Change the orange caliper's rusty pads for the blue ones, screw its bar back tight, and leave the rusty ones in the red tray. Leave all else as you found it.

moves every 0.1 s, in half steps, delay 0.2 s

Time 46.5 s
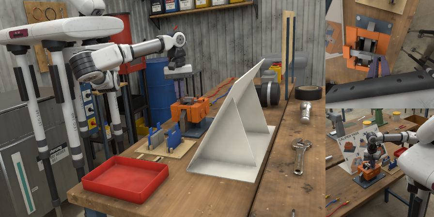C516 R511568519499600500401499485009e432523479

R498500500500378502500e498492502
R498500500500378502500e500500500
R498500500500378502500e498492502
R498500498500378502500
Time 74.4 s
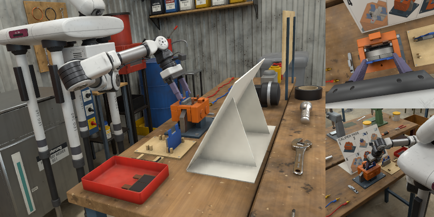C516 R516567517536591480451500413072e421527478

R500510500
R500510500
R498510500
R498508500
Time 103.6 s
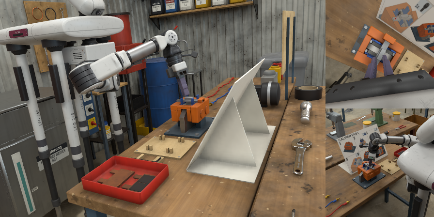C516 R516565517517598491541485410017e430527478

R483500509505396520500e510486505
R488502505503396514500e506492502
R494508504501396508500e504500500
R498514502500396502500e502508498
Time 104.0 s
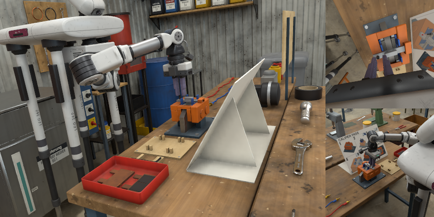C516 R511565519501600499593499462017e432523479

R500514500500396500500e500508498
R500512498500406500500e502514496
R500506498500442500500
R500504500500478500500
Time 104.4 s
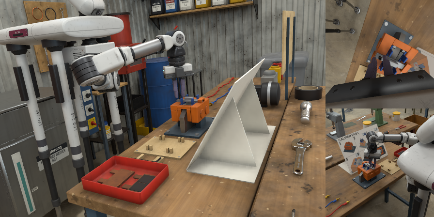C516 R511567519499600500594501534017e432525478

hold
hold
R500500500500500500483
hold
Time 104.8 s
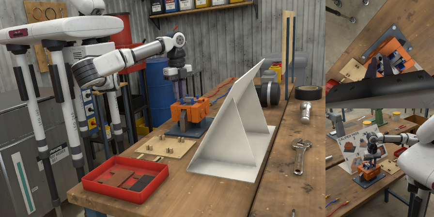C516 R511568519499600500587501550017e432526478

hold
hold
hold
hold
R496498500500512502500
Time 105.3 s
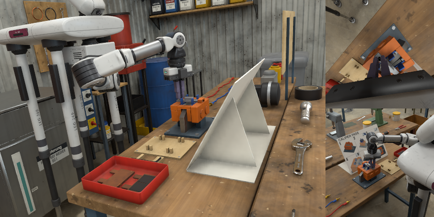C516 R511568520500600500587500550008e433526478

R496498500500554502500
R498498500500598500500
R498498500500622500500
R498498500500626500500
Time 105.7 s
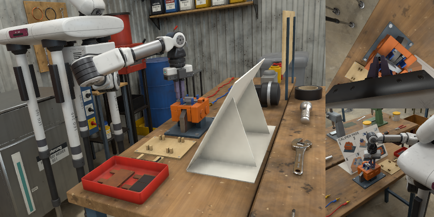C516 R511568519500600500598500517008e431522479

R498498500500626500500e493472512
R498498500500626500500e498490504
R498498500500626500500e500496502
R500498500500626500500e502500500
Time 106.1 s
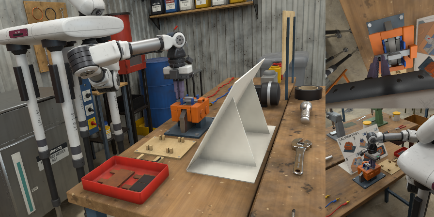C516 R511568519499600500575501434008e429516481

R500498500500626500500e500496502
R500498500500626500500e500504498
R500498500498626500500e500498500
R500498498498626500500e500500500
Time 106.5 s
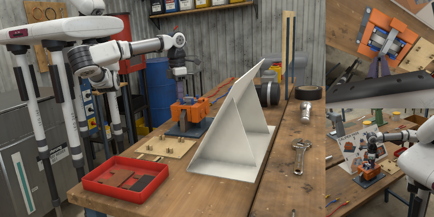C516 R511568520499600500495500400008e429516481

R500498498498626500500e500500500
R500498498500626500500e498496502
R500498498500626500500e500500500
R500498498498626500500e500494502
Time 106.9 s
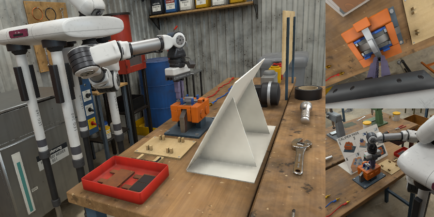C516 R511568520499600500419499441008e430516481

R500498498498624500500e500502498
R500498498498624500500e496484506
R500498498498626500500e493470512
R498498498498616500500e495482508
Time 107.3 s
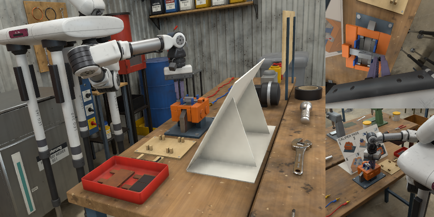C516 R511568520499600500403499525008e430515482

R498498498498572500500
hold
R498498498500504500500
hold
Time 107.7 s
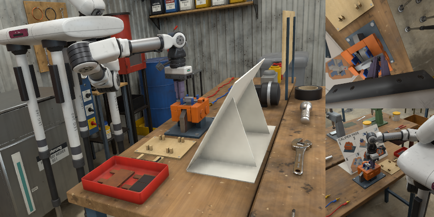C516 R511568520499600500431500572008e429513483

R498498498500500500510
R498498500500498500508
hold
hold
hold
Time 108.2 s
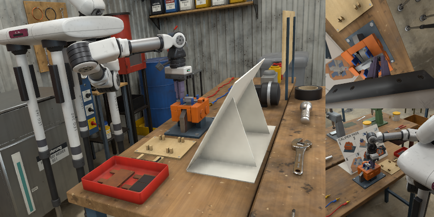C516 R511568520499600500431499572012e429513483

hold
R500500500500488500500
R500500500500446500500e509528489
R500500500500402500500
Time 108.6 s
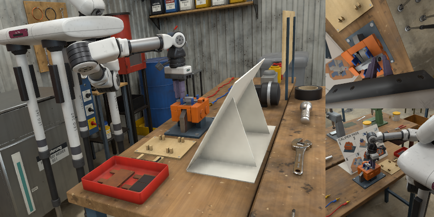C516 R511568520499600500429499570016e429513483

R500500498500378502500
R500500498498374500500e517554483
R500500500500374500500e509526493
R498502500500376500500
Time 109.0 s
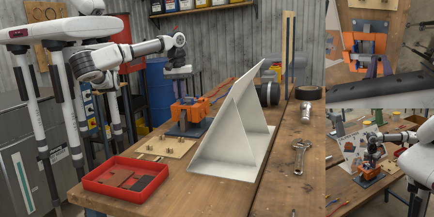C516 R511568520499600500400499500016e432523479

R498500500500376502500e500498500
R500500502500374500500e504502500
R500500500500374500500e500494502
R500500500500374500500e502504500
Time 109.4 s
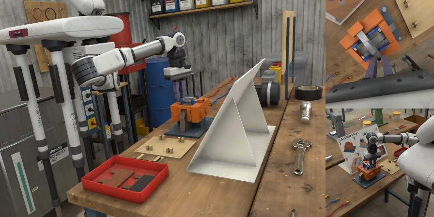C516 R511568520499600500437499422016e432524479

R500500500500374500500e498494502
R500500500500374500500e504504500
R500500500500374500500e502496502
R500500500500374500500e502508498
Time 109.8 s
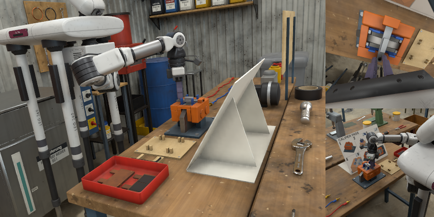C516 R511568520499600500522500402016e432524479

R500500500500374502500e500498500
R500500500500374502500e500498500
R500500500500374500500e498494502
R500500500502374500500e498500500
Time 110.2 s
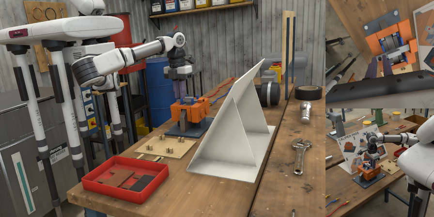C516 R511568520499600499590501456016e432524479

R500500500500374500500e500502500
R500500500500374502500e500498500
R500500500500374502500e502504498
R500500500500376500500e502496502
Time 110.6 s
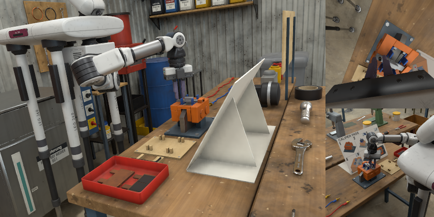C516 R511568520499600500585501553016e432525479

R500500500500376500500e502502500
R498500500500374500500e498496502
R500500500500374502500e502506498
R500500500500386502500
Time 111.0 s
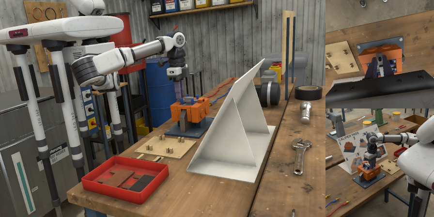C516 R511568520499600500512500599016e432525479

R500500500500428500500
hold
R500500500500496500500
hold
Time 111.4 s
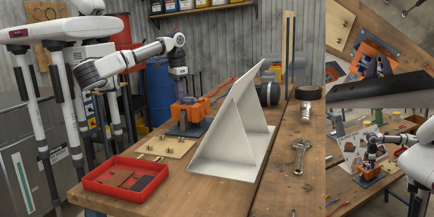C516 R511568520499600500470500595016e433528478

R500500500
hold
hold
hold
hold
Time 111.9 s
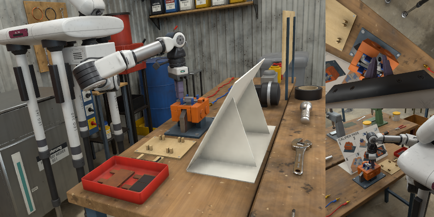C516 R511568520499600500470500595016e433528478

R498500498500500500484
hold
R500500500
hold
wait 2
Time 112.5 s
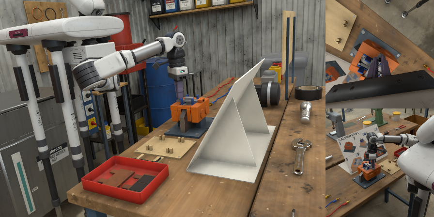C516 R510568519499600500470500595009e433528478

R502500500500512500500
R502500500500554500500
R502500500500598498500e487454513
R502500500498622498500
R502500498498626498500
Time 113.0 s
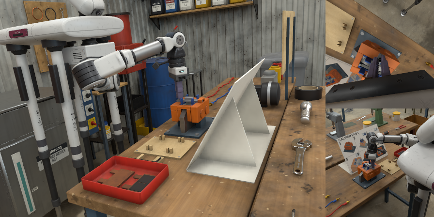C516 R510568520499600500494500600009e432524479

R502500498500626500500e489464511
R502500496500628500500e493478508
R500500496498628500500e498498500
R500500496498628498500e496492504
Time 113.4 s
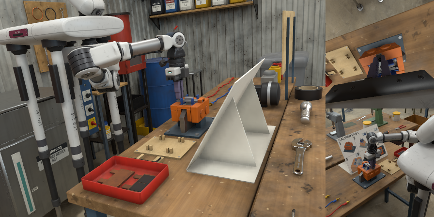C516 R510568520499600500573501568009e430516481

R500500494498626500500e498496502
R498500494498628500500e496490504
R496500494498628500500e498500500
R496500494498628500500e500510496
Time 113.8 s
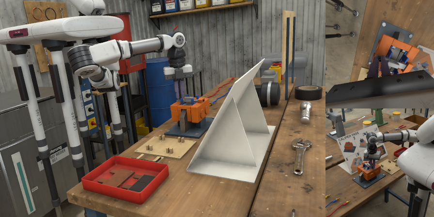C516 R511568520499600501599501486009e430516482

R494500494498626502500e498500500
R494500496500628502500e498496502
R492500495500628502500e498496502
R492500497500628502500e500504498
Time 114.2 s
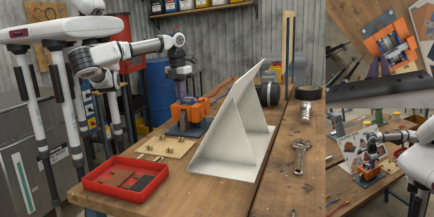C516 R511568520500600500551500414009e429516481

R492500497500626504500e498490504
R492500499500626504500e500494502
R492500499500626502500e502508498
R492500501500626502500e498498500
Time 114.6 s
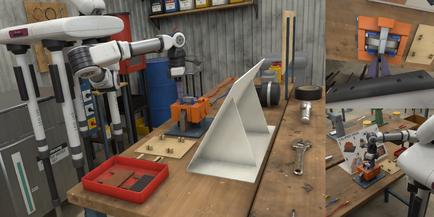C516 R512568519500600500465500406009e429515482

R492500501502628502500e498500500
R494500504502628502500e498490504
R494500504502626502500e500500500
R496500504502626500500e498490504
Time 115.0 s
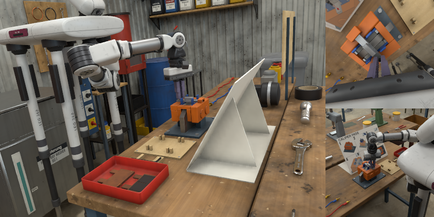C516 R511568519500600499405500469009e429515482

R498500504502626500500e500498500
R498500504500616500500e498486506
R500500504500572500500
R500500502502528500500
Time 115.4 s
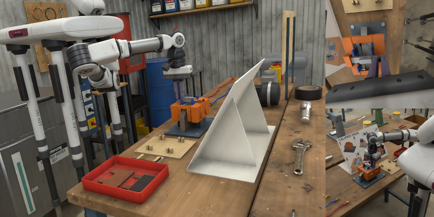C516 R510568519499600499416500554009e429514482

hold
hold
R502500502500500500510
R502500502500500500508
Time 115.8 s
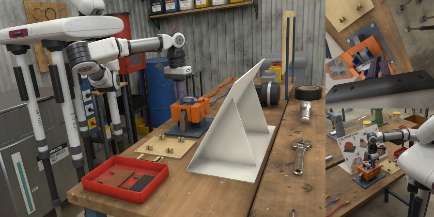C516 R510568519499600500430500571009e428512483

hold
hold
hold
hold
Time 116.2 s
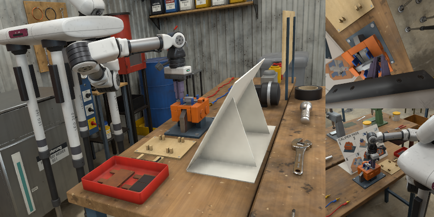C516 R511568519499600500430500571019e429512483

R500500500500488500500
R500500500500446500500
R500500500500402500500
R498500500500380500500e516560479
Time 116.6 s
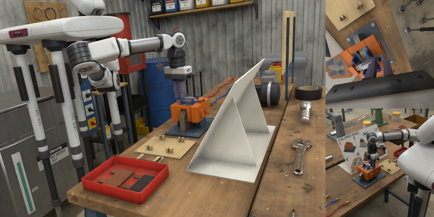C516 R511568520499600500420500560017e429514482

R498500500500374502500
R500500500500374502500e515532491
R500502500500374500500e506512498
R500500502500374500500e500502500
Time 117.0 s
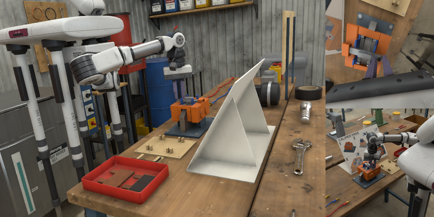C516 R511568519499600500403499476017e432524479

R500500500500374500500e502502500
R500500500500374502500e500492502
R500500500500376502500e502504498
R500500500500376500500e500500500
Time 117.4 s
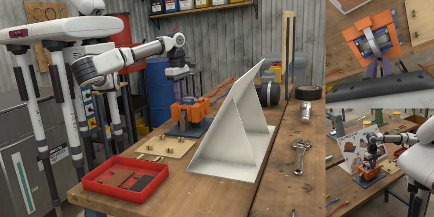C516 R511568520499600499468499405017e432524479

R502500500502374500500e502508498
R500500500500374500500e498496502
R500500502500374500500e500502500
R500500500500374500500e498492502
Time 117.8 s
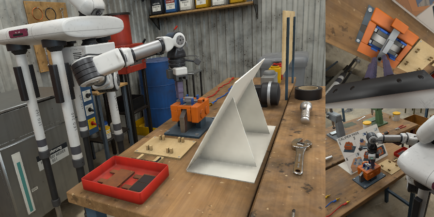C516 R511568520499600500544500410017e432525479

R500500500500374502500e502504498
R500500500500374502500e500496500
R500500502502374500500e502508498
R500500500500374500500e498500500
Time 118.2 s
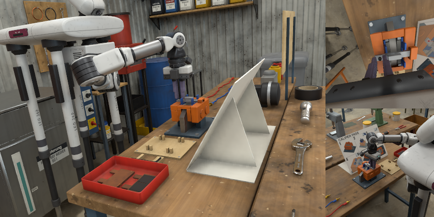C516 R511568520499600499598501478017e432525479

R500500500500374500500e500496502
R500500500500376502500e500492502
R500500500500376502500e502500500
R500500500500374500500e502502500
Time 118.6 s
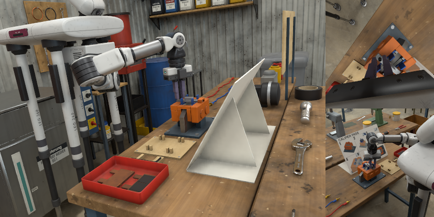C516 R511568520499600500578501562017e432524479

R500500500500374500500
R500500500500374500500
R502502500500386502500e517540491
R500500500500428502500
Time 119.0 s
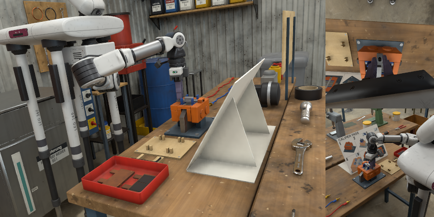C516 R511568520500600500500500600017e434529478

R500500500
hold
hold
R500500500
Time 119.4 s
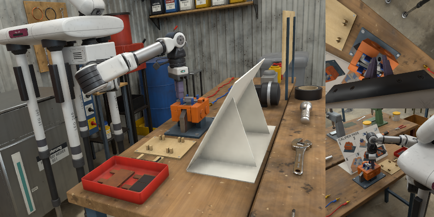C516 R511568520499600499469500595017e435532477

R500500500500500500483
hold
R500500500
hold
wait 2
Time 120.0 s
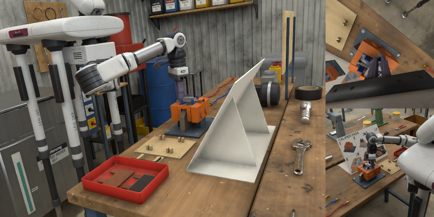C516 R511568520499600499469500595009e435531477

hold
R500500502500530500500
R500500502500578500500
R500500502500614498500
R500500502500624498500
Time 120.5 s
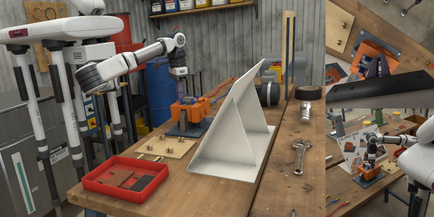C516 R511568520499600499493501600008e434529478

R500500502500626498500e481446515
R500500502500626500500
R500500502500624500500
R500500500500624498500e491480507
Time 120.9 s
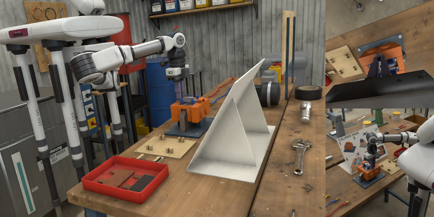C516 R511568520499600499573501568008e431519480

R500500500500626498500e498502500
R500500500500626498500e498502500
R500500500500624500500e500504498
R500500500500624500500e498498500
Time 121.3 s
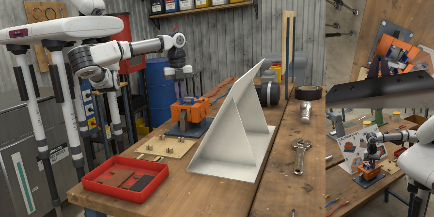C516 R511568520499600499599501486008e430516481

R500500500500626498500e498504498
R498500500500626498500e498506498
R498500500500626500500e498500500
R498500500500626500500e498492504
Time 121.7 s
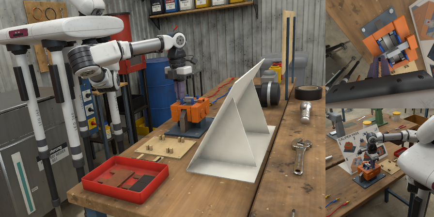C516 R511568520499600500551500414008e430517481

R498500500500626500500e498490504
R498500500500624500500e500500500
R498500500500624500500e500496502
R498500500500626500500e502506498
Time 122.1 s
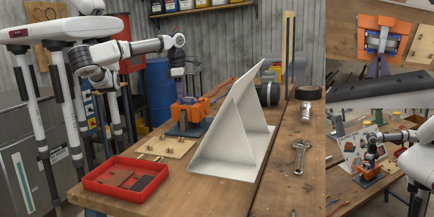C516 R511568520500600500465500406008e429515482

R498500500500626500500e500500500
R498500500500624500500e500500500
R498500500500624500500e500500500
R498500500500626500500e500496502
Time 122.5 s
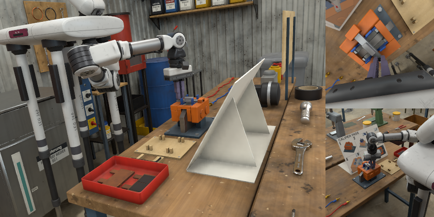C516 R511568520499600500405499468008e429515482

R498498500500626500500e500496502
R498500500500626500500e498490504
R498498500500594500500
R498498500500546500500
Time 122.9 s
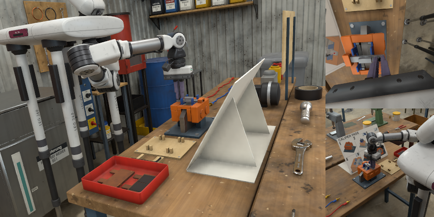C516 R511569520499600500416499554008e429514482

R498498500500512500500
hold
R498498500500500500510
R498498500500500500508
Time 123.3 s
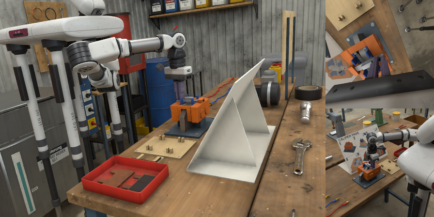C516 R511569520499600500429499570008e429513483

hold
hold
hold
R500500500
R502500500500498500500
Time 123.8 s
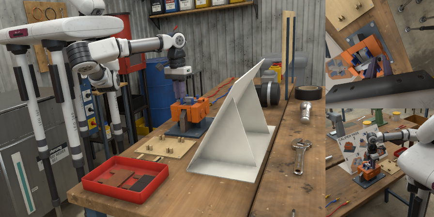C516 R510568520499600500429499570016e428512483

R502500500500468500500
R500500500500420500500e511540485
R500502500500386500500
R500502500500376500500
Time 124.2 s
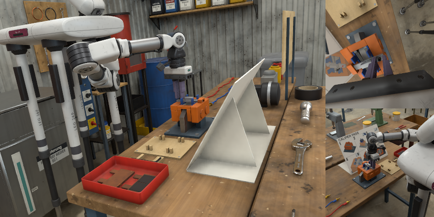C516 R511568520499600500413499550016e429516481

R500500500500376500500
R500500500500374502500e507522492
R500500500500374502500
R500500500500374500500e500500500
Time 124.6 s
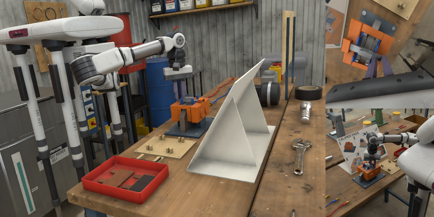C516 R511568520499600500407499464016e432525479

R500500500500376500500e496494502
R498500500500376500500e496488504
R500500500500374500500e500500500
R500500500500374500500e500500500
